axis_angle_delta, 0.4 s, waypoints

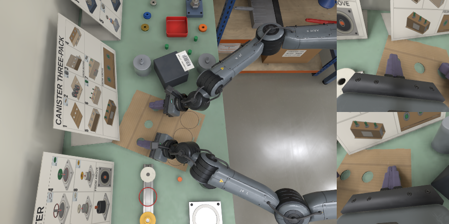R 794 -75 18, 82 -9 -56, -11 -99 0, 0. L 831 90 33, 80 -22 -56, -27 -96 0, 0. Base. Camera 746 269 954, -2 -32 -95, -100 -3 3

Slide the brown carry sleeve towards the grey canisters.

right position: 0.6 -0.2 -0.5; rotation: 0.15 0.27 -0.95 0.1; gripper: 0.5
left position: 0.0 0.0 0.1; rotation: 0.23 -0.69 -0.69 0.1
